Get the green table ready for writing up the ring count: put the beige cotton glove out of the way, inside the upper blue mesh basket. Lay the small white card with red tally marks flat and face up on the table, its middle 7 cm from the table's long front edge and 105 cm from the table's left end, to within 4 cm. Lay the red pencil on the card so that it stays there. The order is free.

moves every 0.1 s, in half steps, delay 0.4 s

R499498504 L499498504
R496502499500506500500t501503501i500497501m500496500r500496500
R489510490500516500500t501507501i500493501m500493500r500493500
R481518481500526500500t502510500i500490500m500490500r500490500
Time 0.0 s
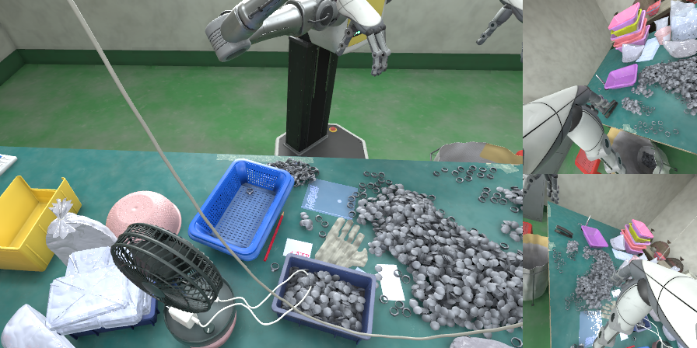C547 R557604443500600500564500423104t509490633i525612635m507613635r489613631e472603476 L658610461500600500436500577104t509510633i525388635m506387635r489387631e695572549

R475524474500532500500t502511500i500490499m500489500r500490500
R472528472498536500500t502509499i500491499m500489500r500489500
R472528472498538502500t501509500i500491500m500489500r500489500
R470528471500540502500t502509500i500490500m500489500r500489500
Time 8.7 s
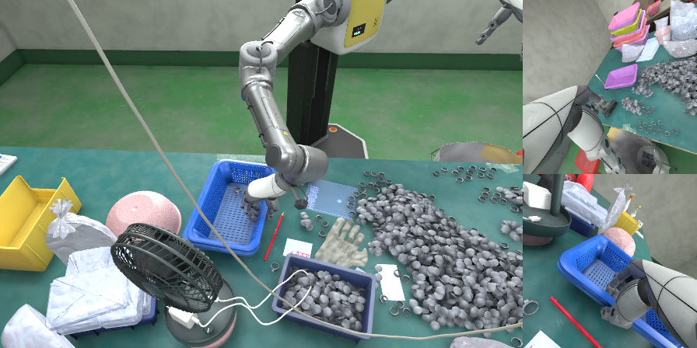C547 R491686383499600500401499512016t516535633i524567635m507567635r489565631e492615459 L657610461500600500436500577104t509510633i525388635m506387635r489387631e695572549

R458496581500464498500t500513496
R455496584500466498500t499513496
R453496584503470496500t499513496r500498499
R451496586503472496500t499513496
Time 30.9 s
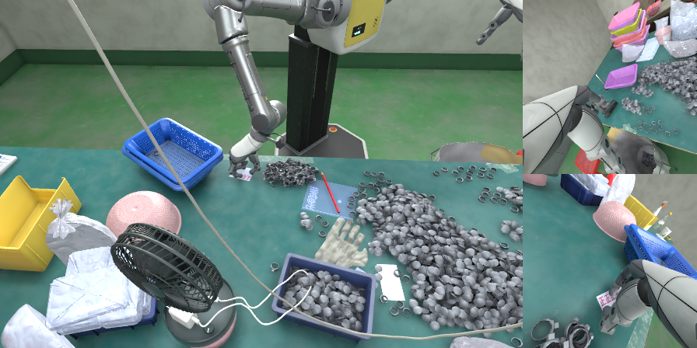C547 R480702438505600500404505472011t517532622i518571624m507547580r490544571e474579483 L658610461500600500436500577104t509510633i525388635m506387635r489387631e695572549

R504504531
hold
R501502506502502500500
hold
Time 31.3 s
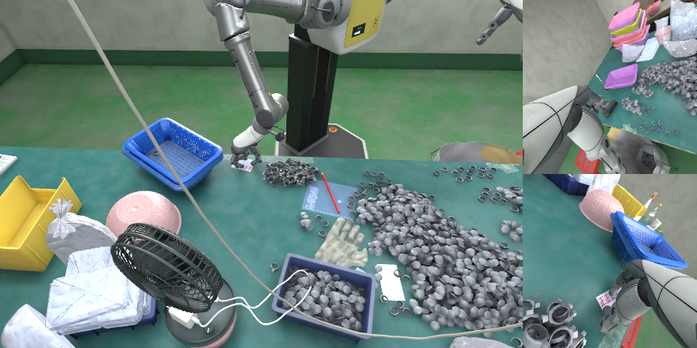C547 R481702448505600500402505481011t517532622i518570624m507547580r490544571e474577484 L658610461500600500436500577104t509510633i525388635m506387635r489387631e695572549

hold
R510502516500510498500
R521502525500518498500i499503502
R532502529500522498500
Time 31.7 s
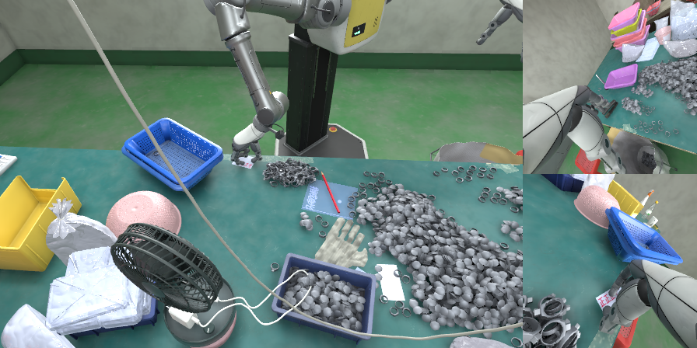C547 R481702450504600501402504483010t517532622i518569624m507547580r490544571e474576485 L658610461500600500436500577104t509510633i525388635m506387635r489387631e695572549

R542502528500522500500
R551504524502518500500
R558504519502514498500
R563504513500512498500i500500501
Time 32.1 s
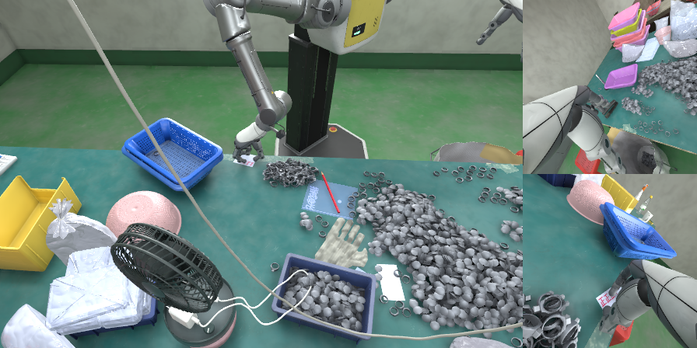C547 R483702453505600500401505491011t517532622i518571624m507547580r490544571e474577484 L658610461500600500436500577104t509510633i525388635m506387635r489387631e695572549

R563504509500512498500i500499500
R564504505500510498500
R564504503i500499500
R563504501i500499500
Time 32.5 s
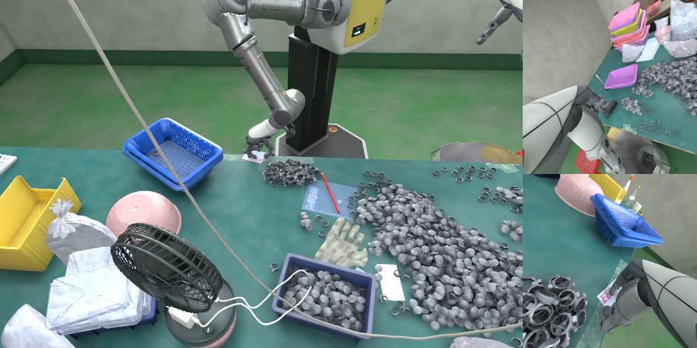C547 R494702457504600500400504504012t517532622i517572625m507547580r490544571e474581482 L658610461500600500436500577104t509510633i525388635m506387635r489387631e695572549

R563502499
R563502497
R563502497i500499501
R563502497
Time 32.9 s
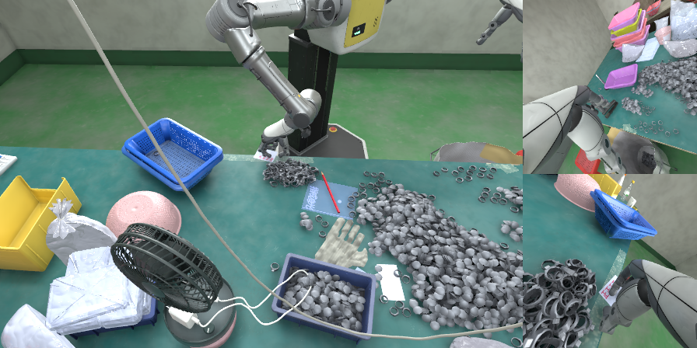C547 R506702457504600499401505509011t517532622i518571624m507547580r490544571e475590477 L658610461500600500436500577104t509510633i525388635m506387635r489387631e695572549

R563502495
R566502489
R567504484
R570504480e544550464
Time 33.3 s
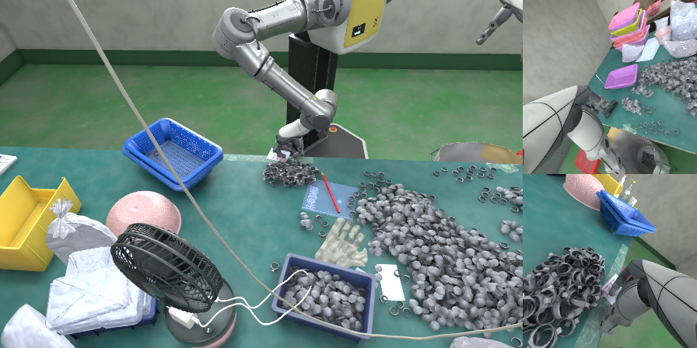C547 R519702456505600499401505509011t517532622i518570624m507547580r490544571e477599472 L658610461500600500436500577104t509510633i525388635m506387635r489387631e695572549

R570502476
R573502474500500498500
R573502474
R574502477
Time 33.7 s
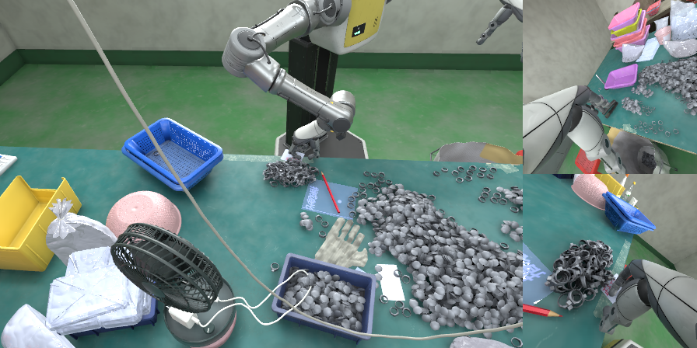C547 R532702453505600499401505509010t517532622i518569624m507547580r490544571e483609466 L658610461500600500436500577104t509510633i525388635m506387635r489387631e695572549

R578502481e565534467
R583502488e578518463
R588502491i499501501e586508462
R590502493e590502465
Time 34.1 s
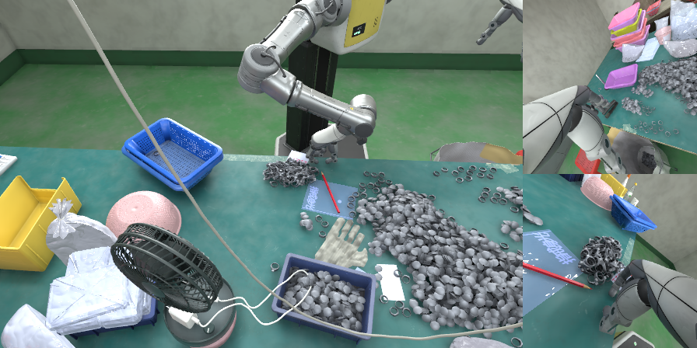C547 R546702448505600500401505509010t517532622i518569624m507547580r490544571e493618459 L658610461500600500436500577104t509510633i525388635m506387635r489387631e695572549

R590502495e589496469
R590502495e595490472
R590502495e597486476
R592502493e600484480
